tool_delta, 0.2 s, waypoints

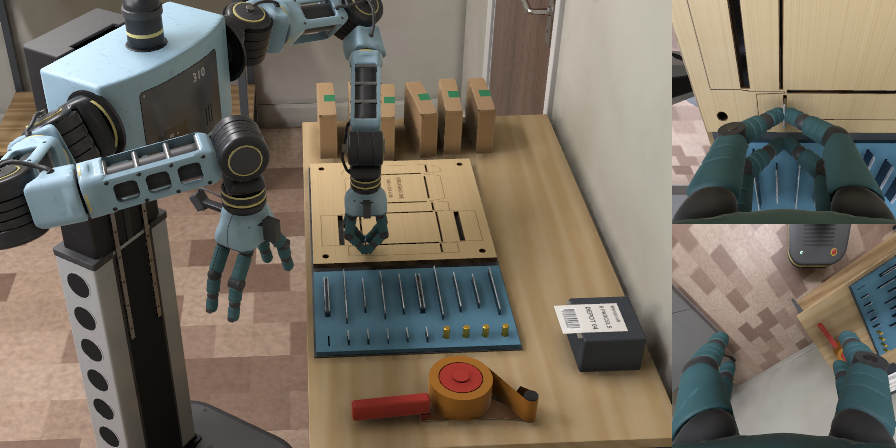R -135 887 1127, 0 100 0, 53 0 85, 112, tips 19 -66 131, 19 66 131, -19 66 131, -19 -66 131. L 40 1207 1657, 0 100 0, 100 0 4, 0, tips 19 6 130, 19 -6 131, -19 -5 130, -19 5 130. Base. Camera 2056, -1 57 82, 100 2 0

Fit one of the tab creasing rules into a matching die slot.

R500499500 L500500514501500500500t500484492i500524485m500524486r500477486 B500500499
